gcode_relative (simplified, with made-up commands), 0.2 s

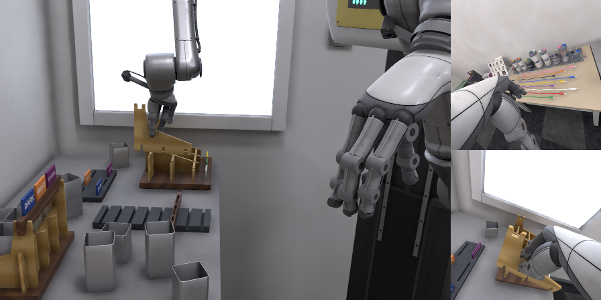R 180 -653 186, 12 -17 -98, -81 -59 0, 1, tips 17 42 135, 26 59 136, 6 60 135, -11 46 60. L 445 199 372, 0 0 -100, -100 0 0, 104, tips 9 10 133, 25 -112 135, 6 -113 135, -11 -113 131. Base. Camera 883 438 560, -63 -71 -31, -75 66 4

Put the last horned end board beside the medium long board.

T1 G91 G1 X-17.2 Y-6.3 Z3.6 A0.0 B0.1 C7.1 S0.4
